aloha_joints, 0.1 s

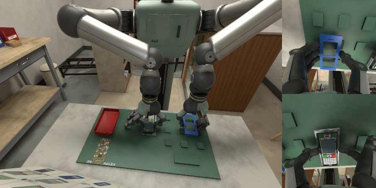R joints 104 21 -113 107 -69 8 -91, 477 -74 26, -1 1 -100, -7 -100 0, 44, tips 0 -32 129, 23 99 133, 0 30 130, -23 95 136. L joints 118 19 -128 111 -56 14 -96, 483 108 44, 0 3 -100, -7 -100 -3, 49, tips 0 36 145, 23 -32 147, 0 -32 147, -23 -32 147. Torso joints 710. Base. Camera 917 -84 543, -79 -4 -62, -5 100 0
[2.054, 0.323, -2.241, 1.934, -0.983, 0.252, -1.679, 0.39, 0.000, 0.036, 0.145, 0.023, -0.032, 0.147, 0.000, -0.032, 0.147, -0.023, -0.032, 0.147, 1.817, 0.361, -1.977, 1.868, -1.197, 0.135, -1.591, 0.35, 0.000, -0.032, 0.129, 0.023, 0.099, 0.133, 0.000, 0.030, 0.130, -0.023, 0.095, 0.136, 0.710, 0.000, 0.000, 0.000]

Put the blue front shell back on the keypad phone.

[2.054, 0.323, -2.241, 1.934, -0.983, 0.252, -1.679, 0.27, 0.000, 0.028, 0.144, 0.023, -0.028, 0.147, 0.000, -0.027, 0.146, -0.023, -0.028, 0.147, 1.829, 0.365, -1.968, 1.873, -1.206, 0.147, -1.589, 0.35, 0.000, -0.032, 0.129, 0.023, 0.101, 0.130, 0.000, 0.031, 0.130, -0.023, 0.101, 0.131, 0.710, 0.000, 0.000, 0.000]
